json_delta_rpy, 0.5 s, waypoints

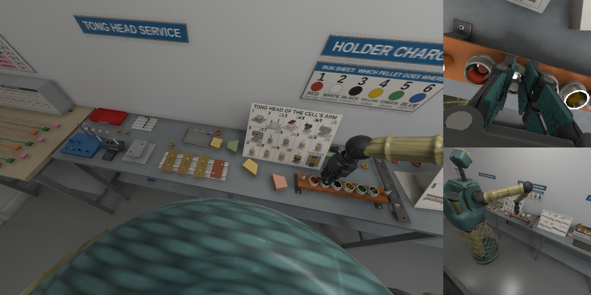R 560 -386 939, -1 -2 -100, 3 -100 2, 15. Base. Camera 122 16 1636, 57 14 -81, 23 -97 0

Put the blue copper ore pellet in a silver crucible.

{"arm": {"position": {"x": -0.3, "y": 1.1, "z": 0.7}, "grip": 0.25}}
